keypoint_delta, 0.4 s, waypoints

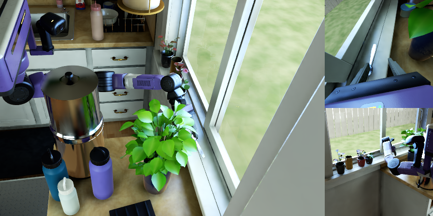R 204 957 825, 38 74 -55, -83 0 -56, 64. Camera 982, 6 69 72, 100 -9 0

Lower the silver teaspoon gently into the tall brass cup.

R491502515
